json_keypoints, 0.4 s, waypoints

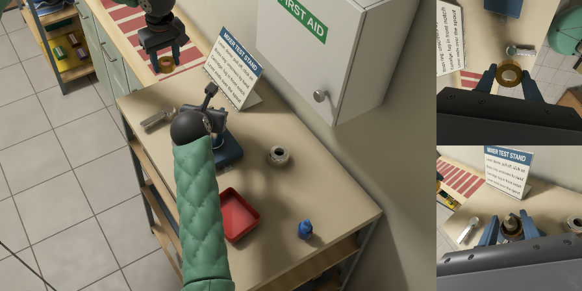R 754 252 157, 37 73 -57, 89 -45 0, 41. L 662 398 206, 0 0 -100, -95 -30 0, 48. Base. Camera 605 -571 1090, 12 60 -79, 98 -21 -1
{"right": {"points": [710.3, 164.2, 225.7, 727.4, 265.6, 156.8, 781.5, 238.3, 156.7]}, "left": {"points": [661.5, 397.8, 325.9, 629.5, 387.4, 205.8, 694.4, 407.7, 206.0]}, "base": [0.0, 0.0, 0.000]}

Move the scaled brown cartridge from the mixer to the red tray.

{"right": {"points": [710.6, 163.8, 233.6, 745.8, 256.0, 164.5, 763.6, 246.9, 164.5]}, "left": {"points": [661.5, 398.0, 325.9, 634.3, 389.0, 205.8, 689.8, 406.4, 206.1]}}
